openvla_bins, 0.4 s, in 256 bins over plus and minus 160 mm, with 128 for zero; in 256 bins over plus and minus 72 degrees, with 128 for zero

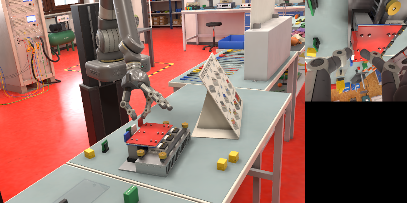R -55 48 1285, 11 98 -16, 90 -17 -39, 17, tips 0 -21 175, 30 120 161, 0 19 178, -30 121 160. Base. Camera 606, -8 -94 -34

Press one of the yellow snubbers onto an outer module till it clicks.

135 123 119 130 129 129 59 128 125 128 128 128 128 128 131 128 128 128 127 128 128 128
